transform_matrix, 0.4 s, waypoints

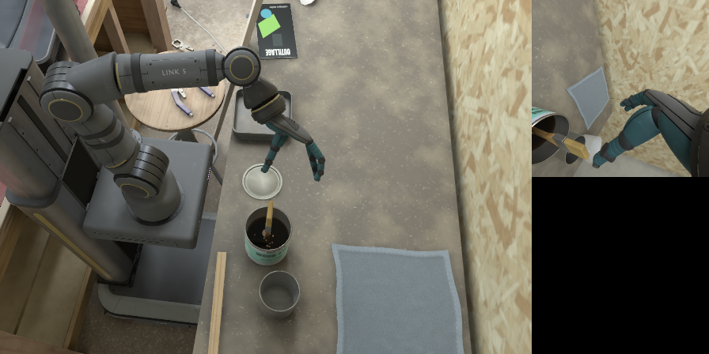R 391 -39 280, 0 -65 -76, 100 0 0, 81, tips 13 -10 103, 18 89 104, 3 90 105. Camera 365 -435 1015, -2 46 -89, 99 11 3
matrix: 0.000 1.000 0.003 0.391 0.760 0.001 -0.650 -0.039 -0.650 0.002 -0.760 0.280; gripper: 0.081; thumb: 0.013 -0.010 0.103; index: 0.018 0.089 0.104; middle: 0.003 0.090 0.105

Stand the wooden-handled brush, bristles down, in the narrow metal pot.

matrix: 0.001 1.000 0.005 0.360 0.529 0.004 -0.849 -0.045 -0.849 0.003 -0.529 0.275
